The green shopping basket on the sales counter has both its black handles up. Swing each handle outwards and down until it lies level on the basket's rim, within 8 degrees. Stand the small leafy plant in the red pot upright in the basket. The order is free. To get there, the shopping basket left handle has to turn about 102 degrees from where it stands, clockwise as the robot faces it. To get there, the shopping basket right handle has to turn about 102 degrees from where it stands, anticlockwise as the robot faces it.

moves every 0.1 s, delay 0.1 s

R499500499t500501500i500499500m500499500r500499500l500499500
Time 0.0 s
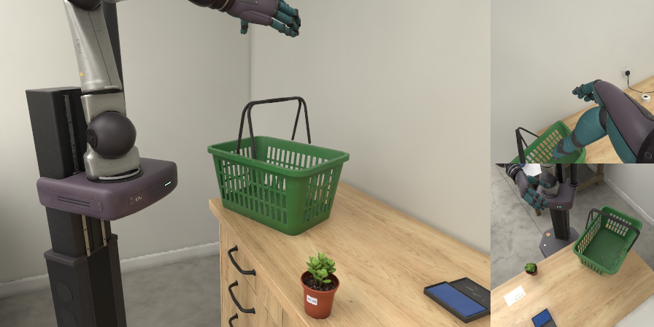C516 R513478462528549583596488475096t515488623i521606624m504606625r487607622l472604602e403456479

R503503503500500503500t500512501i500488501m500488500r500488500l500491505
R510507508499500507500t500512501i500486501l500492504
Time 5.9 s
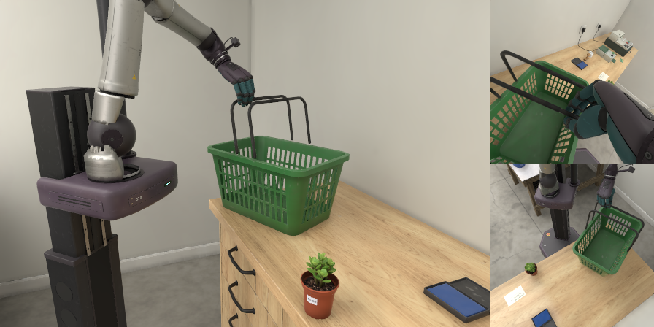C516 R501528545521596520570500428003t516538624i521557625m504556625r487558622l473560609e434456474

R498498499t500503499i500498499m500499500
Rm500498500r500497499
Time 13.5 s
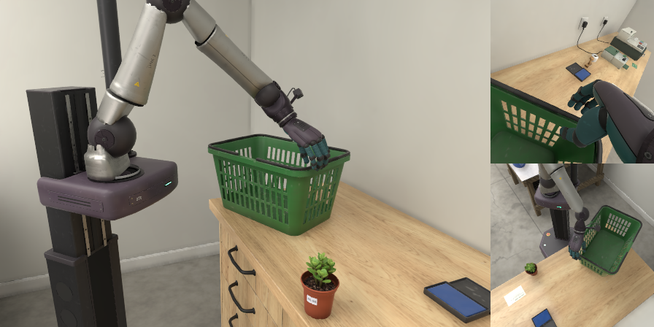C516 R550566495523595521571498429042t515518625i521574626m504576626r487574622l472576610e456464468

hold
R498497499t500496500i500504500m500504500r500504500l500504500
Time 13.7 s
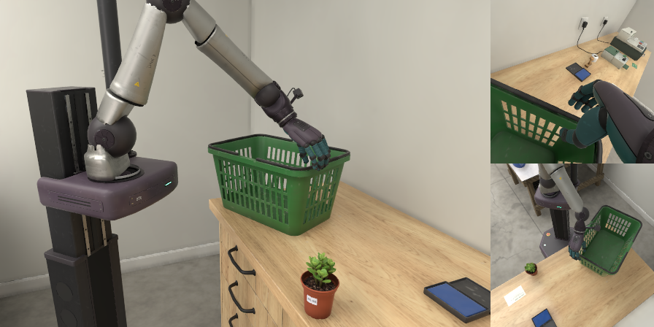C516 R550566495523595521571498429044t515517624i521577626m504577625r488578621l473579609e456464468

R497488495500501500500t500484500i500515500m500516500r500515500l500515498
R496476490500502500500t500477500i500526499m500522501r500523501l499523494
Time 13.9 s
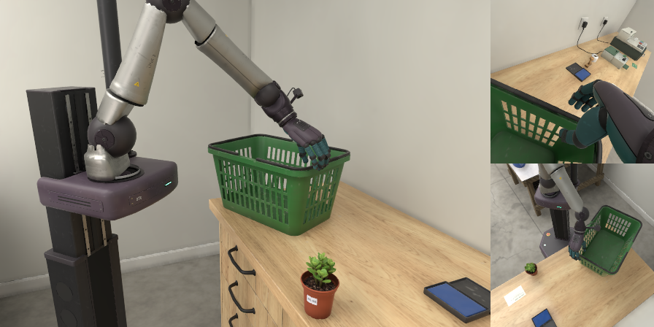C516 R550566495523595521571498429049t515515625i521579626m504579626r488580622l473582610e456464468

R493467478501506500500t501479499i500522499m500522500r500520500
R490467466501511500500t500485498i500512498m500515499l500509495
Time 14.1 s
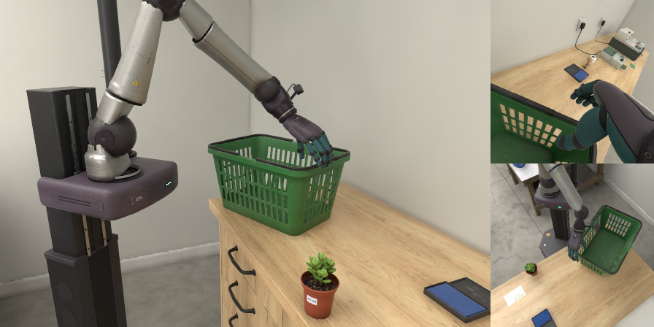C516 R550562493524595520570498428084t515498625i521598626m504596626r488597623l472598606e453462467

R487476457501517500500i500504499r500507499l500505497
R486488454500520500500
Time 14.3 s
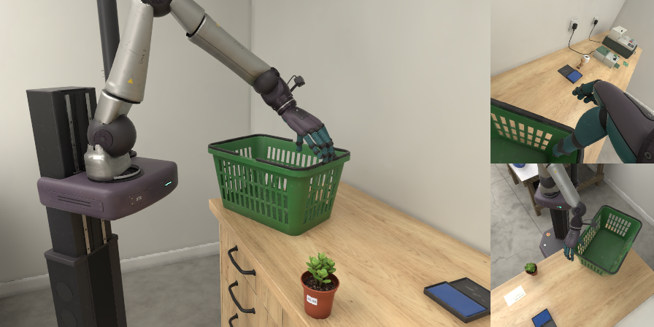C516 R548556487525595519564498424096t515489623i521604624m504605626r487603622l473601604e449460466

R486497453500522500500
R487500453500523500500
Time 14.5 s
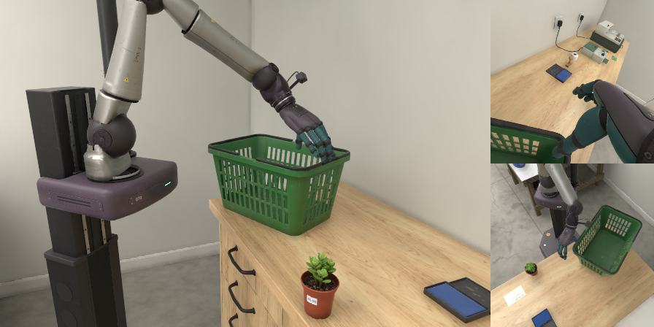C516 R546554479527595516555499416096t515488623i521606624m504606625r487606621l473602603e445459466

R487501453500523499500
R486502453500523499500
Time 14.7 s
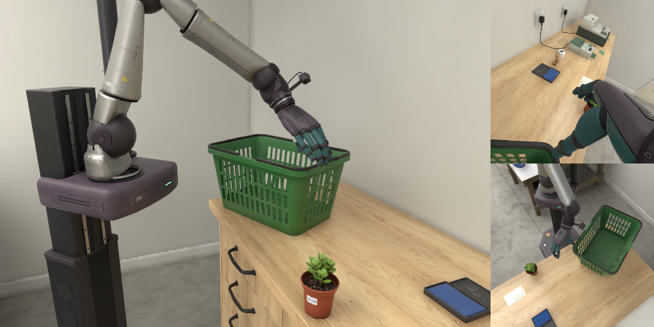C516 R544554471529595513543499410096t515487623i521606624m504606625r488607621l473602603e444459466

R486504453500522500500e502501494
R486506453500522500500
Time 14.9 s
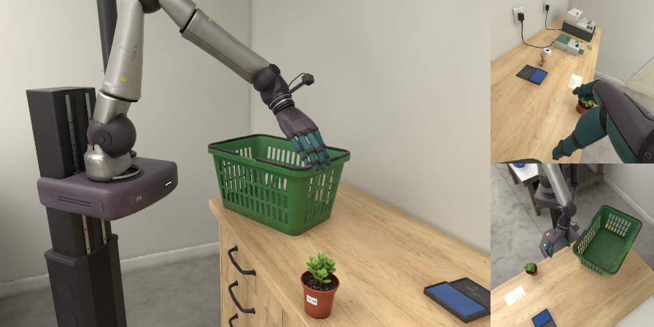C516 R542555463532595509530499405096t515487623i521606624m504606625r488607621l473602603e443459465

R486510452501522500500
R486513453501523500500
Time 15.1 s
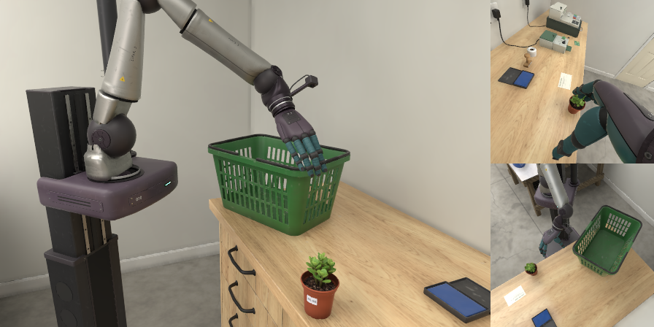C516 R540556455532595505518499402096t515487623i521606624m504606625r488607621l473602603e444459464

R486518452500523500500
R487521453500523500500
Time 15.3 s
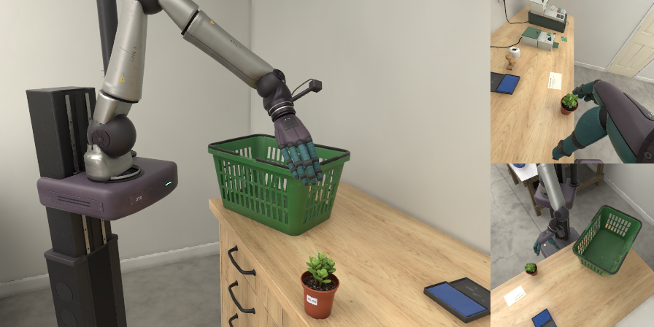C516 R538559446533595501504500400096t515487623i521606624m504606625r488607621l473602603e445459463

R487528451500523500500
R487533452500522500500
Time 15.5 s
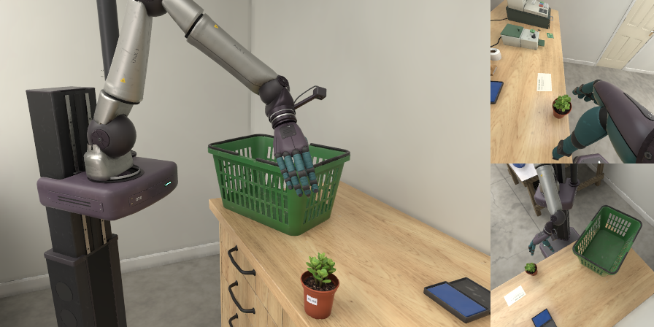C516 R536563438532595497490500400096t515487623i521606624m504606625r488607621l473602603e448461462

R487538455500520500500
R488539459500518499500e531518486
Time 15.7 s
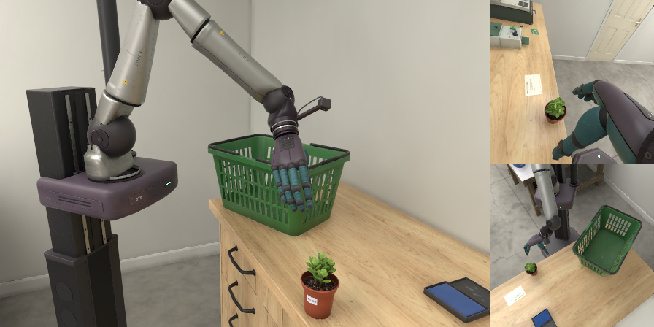C516 R534569430532595493477500403096t515487623i521606624m504606625r488607621l473602603e453463461

R490536467500515499500
R492529475500512500500
